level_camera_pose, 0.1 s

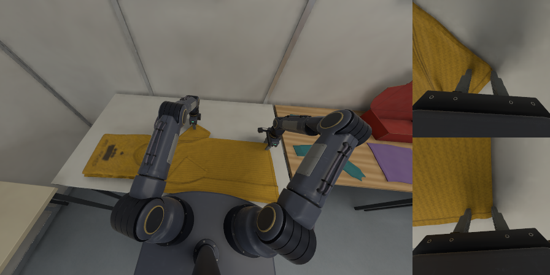R 393 777 458, 0 100 0, 10 0 100, 42. L -82 776 624, 0 100 0, 9 0 100, 40. Base. Head 6 56. Camera 795, 0 83 56, 100 0 0
R598694365500600500510500600042 L480694406500600500509500600040 B500500500 E500500

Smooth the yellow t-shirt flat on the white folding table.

R598695364 L479695406
